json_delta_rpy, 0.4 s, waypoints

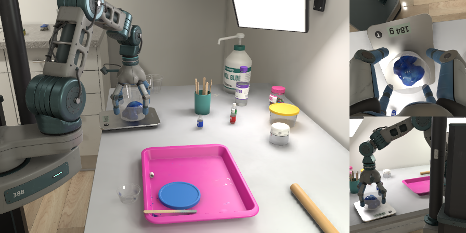R 34 522 65, 0 0 -100, 10 99 0, 124, tips 0 -72 157, 71 0 158, 0 71 158, -71 0 158. Camera 918 -335 547, -57 72 -40, 78 62 0

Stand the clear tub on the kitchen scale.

{"arm": {"position": {"x": 0.1, "y": -0.8, "z": 7.8}, "grip": 0.79, "thumb": {"thumb_x": 0.0, "thumb_y": -0.8, "thumb_z": -0.1}, "index": {"index_x": 2.0, "index_y": 0.0, "index_z": 0.0}, "middle": {"middle_x": 0.0, "middle_y": 2.2, "middle_z": -0.2}, "ring": {"ring_x": -2.0, "ring_y": 0.0, "ring_z": -0.2}}}
